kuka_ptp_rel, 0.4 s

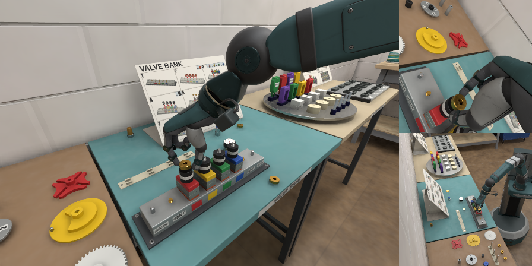R joints 38 23 85 35 -1, 567 -372 121, -1 -1 -100, 80 -60 0, 17, tips 14 24 125, 18 67 125, 7 45 70. Torso joints 472. Base. Camera 600 -55 360, -17 -86 -47, -98 21 -2

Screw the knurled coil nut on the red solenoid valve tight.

GRIP(0.7)
SET_thumb({thumb_x -6.4, thumb_y 10.9, thumb_z -0.7})
SET_index({index_x 6.0, index_y -10.4, index_z -0.7})
